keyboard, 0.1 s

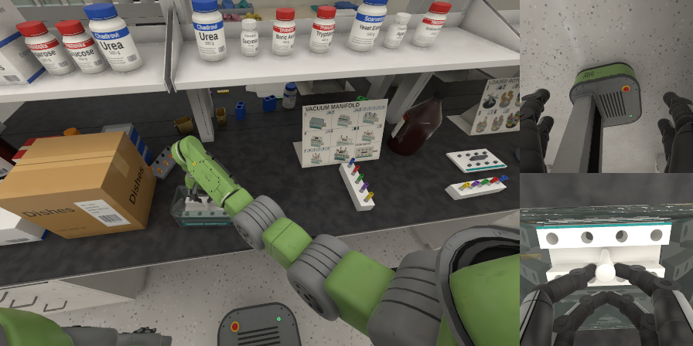R -215 676 417, -1 100 -1, -100 -1 -1, 15, tips 18 -16 145, 18 15 146, -18 5 145, -18 -5 145. L -438 989 -73, 29 96 -3, 12 0 99, 126, tips 18 74 147, 18 -74 147, -18 -74 147, -18 74 147. Base. Head -8 51. Camera 1683, 0 78 62, 100 0 0

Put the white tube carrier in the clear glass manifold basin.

R> a1 f1 x15 thumb 0 -14 11 index 0 18 17 middle 0 16 17 ring 0 -16 17
